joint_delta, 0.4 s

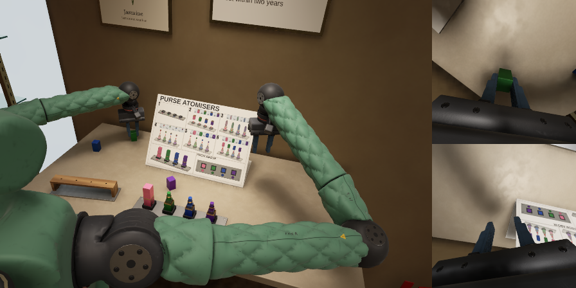R joints -25 82 46 115 91 -112 20, 529 -665 1032, 0 0 -100, 0 100 0, 40. L joints 89 4 -89 63 -92 90 -110, 906 -177 888, 0 0 -100, -17 99 0, 25. Torso joints 565. Base. Camera -342 -317 1638, 82 -17 -54, -16 -99 6

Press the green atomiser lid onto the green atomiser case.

L513500507500508512501489 B500500500
